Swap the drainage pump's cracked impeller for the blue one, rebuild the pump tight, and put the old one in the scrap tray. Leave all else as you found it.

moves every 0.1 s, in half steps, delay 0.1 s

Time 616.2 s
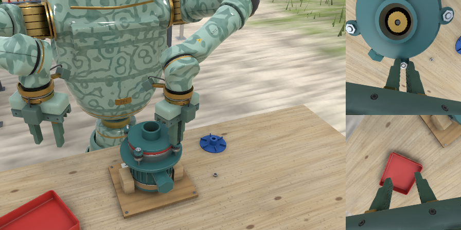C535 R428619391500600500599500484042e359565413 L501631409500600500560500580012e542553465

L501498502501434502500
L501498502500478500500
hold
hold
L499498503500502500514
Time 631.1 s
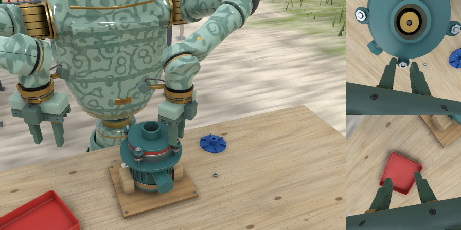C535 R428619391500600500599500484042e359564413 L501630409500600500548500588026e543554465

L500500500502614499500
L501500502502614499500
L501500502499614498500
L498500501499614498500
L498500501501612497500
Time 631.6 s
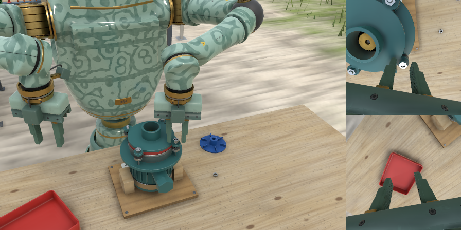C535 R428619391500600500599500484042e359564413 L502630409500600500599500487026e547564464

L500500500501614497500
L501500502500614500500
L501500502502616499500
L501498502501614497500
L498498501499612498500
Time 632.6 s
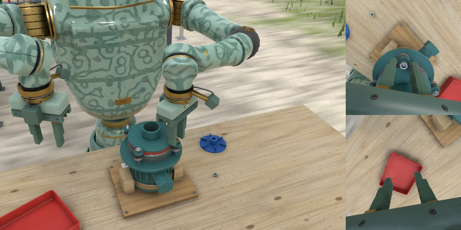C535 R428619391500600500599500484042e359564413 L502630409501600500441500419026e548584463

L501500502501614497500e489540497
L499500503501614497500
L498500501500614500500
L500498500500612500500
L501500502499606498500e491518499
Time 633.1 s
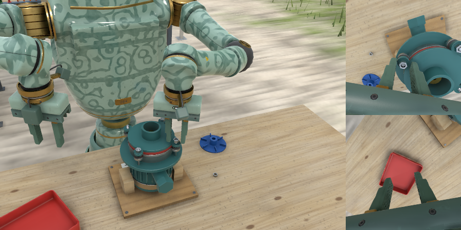C535 R428619391500600500599500484042e359565413 L501630409500600500403500525026e545594463

L501500502499566498500
L500498500500522500500
hold
hold
L499500503500500500474
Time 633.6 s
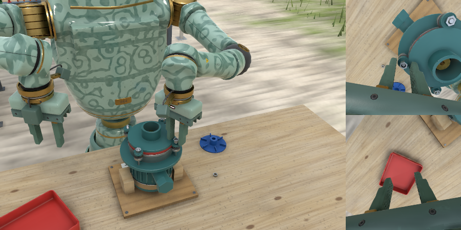C535 R428619391500600500599500484042e359564413 L501630409500600500421500562026e544597463

hold
hold
hold
L501498502500492500500
L501498502500450500500
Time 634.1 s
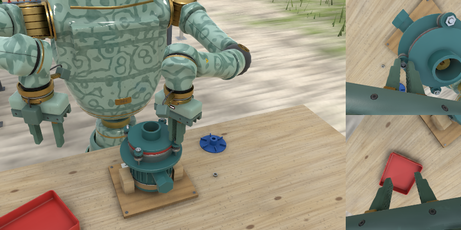C535 R428619391500600500599500484042e359564413 L501630409500600500421500561012e544597463

L501498502500408500500
L501498502500390500500
L501498502500384500500
L501498502498384501500
L501498502498386501500e507470502
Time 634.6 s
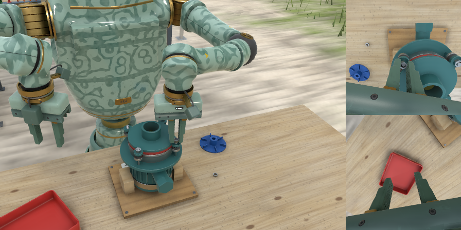C535 R428619391500600500599500484042e359564413 L501630409500600500403500476012e547588463

L501498502501386502500
L501498502501386502500
L501498502498388501500
L501498502498384501500
L501498502501386502500
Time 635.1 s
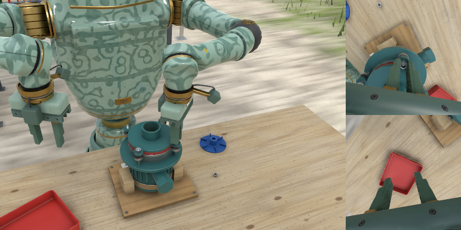C535 R428619391500600500599500484042e359564413 L501630409500600500477500403012e549579464

L501498502501386502500
L501498502498386501500
L501498502498386501500
L501498502501386502500
L501498502501386502500
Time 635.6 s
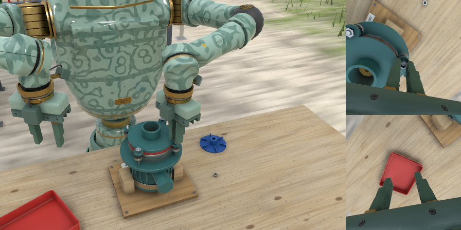C535 R428619391500600500599500484042e359564413 L501630409500600500575500434012e548569464

L501498502500386500500
L501498502500386500500
L501498502498386501500
L501498502498386501500
L501498502499388503500
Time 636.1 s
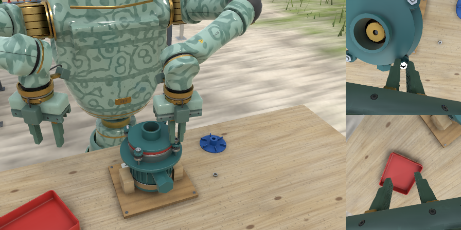C535 R428619391500600500599500484042e359564413 L501630409500600500596500527012e545559465

L498498501499396503500
L501492502500434500500
L501488502
hold
L498496501
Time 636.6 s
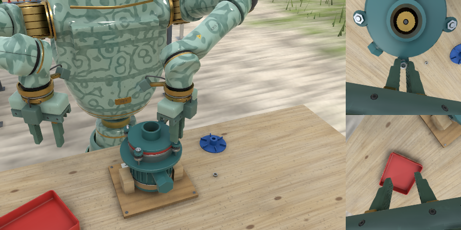C535 R428619391500600500599500484042e359564413 L501628409500600500554500584012e542552465

hold
hold
L503474509500508500500
L508454525500520500500
L517462558500548500500
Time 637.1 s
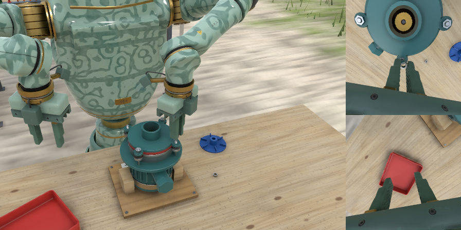C535 R428619391500600501599500484042e359564413 L502625410500600500558500581012e542550466

L526482590502576499500
L532494607502592499500
L534502613502598499500
L531514610503604497500
L528530602503608497500
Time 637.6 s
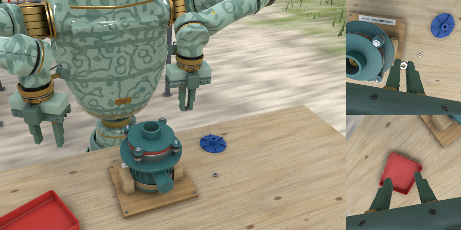C535 R428619391500600501599500484042e359564413 L509621436500600499598500518012e560551482

L524552583503612497500
L519574563504610499500
L513594540502606499500
L508608525499606498500
L505614515499602498500
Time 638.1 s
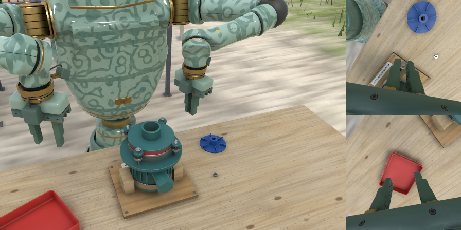C535 R428619391500600500599500484042e359564413 L514640453500600500566500424012e573569492

L502616512499594498500
L501610508499570498500
L501600504500548500500
L501580502500526500500
L501560502
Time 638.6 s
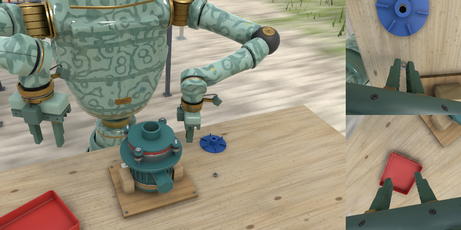C535 R428619391500600500599500484042e359564413 L514670456500600501504501400012e573593493

L500540500
L500524500
L500512500
hold
hold
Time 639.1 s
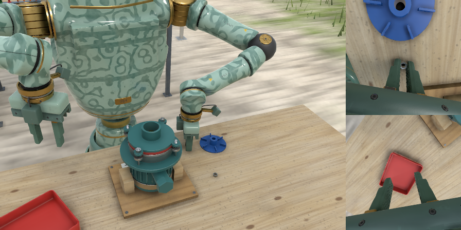C535 R428619392500600500599500484042e359564413 L515677456500600500502500400012e572599493

L500506500500500500510
L500506500500500500508
L498498501
L499474498498500501500
L499444498498504501500
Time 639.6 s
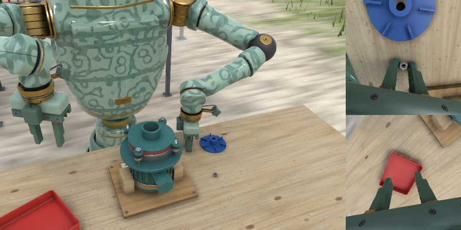C535 R428619391500600500599500484042e359564413 L515678456500600501502501400020e572599493

L498412501500516500500
L496390499500530500500
L494380496500550500500
L494378494501566497500
L490376489501576497500
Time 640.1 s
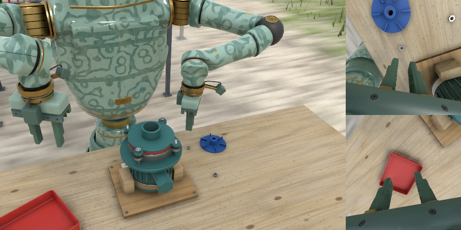C535 R428619391500600500599500484042e359564413 L514650455500600499473499404020e574585493

L485380480502584499500
L469398458502590499500
L454416433501596497500
L440446415501592497500
L432474405502586499500
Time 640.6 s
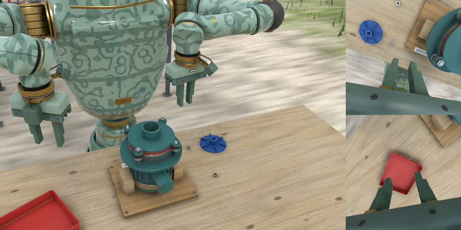C535 R428619391500600500599500484042e359564413 L506623442501600500410500456020e568570484

L431492401500580500500
L430498399498576501500
L428500398498576501500
L430502399498574501500
L435506406497570499500
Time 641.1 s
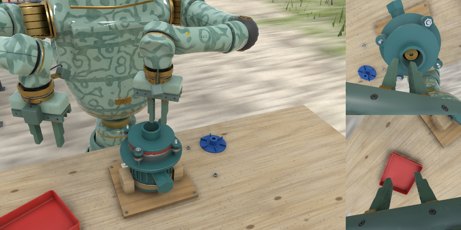C535 R428619391500600500599500484042e359564413 L489621417500600501402500522020e545576462

L443516418497560499500
L464534451498538501500
L487548481498516501500
L500542494
L502528499
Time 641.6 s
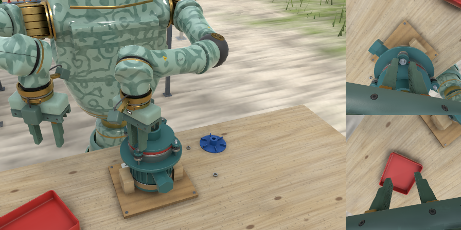C535 R428619391500600500599500484042e359564413 L478629400500600501422499562020e525585453

L498514501
hold
hold
hold
L500502500500500500480
hold
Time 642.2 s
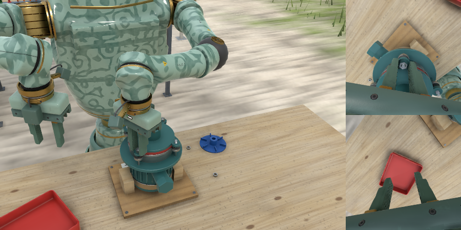C535 R428619391500600500599500484042e359564413 L478631400500600500422500562020e525588453

hold
hold
L500500500498474501500
L500498500498428501500
L500496500498396501500
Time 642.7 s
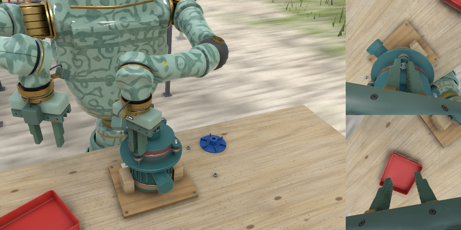C535 R428619391500600500599500484042e359564413 L478631400500600500413500550012e525588453

L500496500500386500500
L500496500500384500500
L500496500498384501500
L500496500498386501500
L502496499498386501500
